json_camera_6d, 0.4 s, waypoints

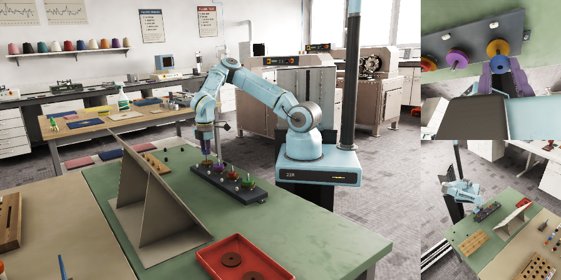R -11 44 1183, 8 95 30, -53 -21 82, 29. Base. Camera 481, -8 -95 -29
{"arm": {"position": [-0.011, 0.044, 1.183], "rotation": [-0.845, 0.224, -0.486, -0.529, -0.210, 0.823], "gripper": 0.029}, "base": [0.000, 0.000, 0.000]}

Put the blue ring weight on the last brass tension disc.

{"arm": {"position": [-0.009, 0.071, 1.192], "rotation": [-0.845, 0.225, -0.485, -0.528, -0.210, 0.823], "gripper": 0.020}, "base": [0.000, 0.000, 0.000]}
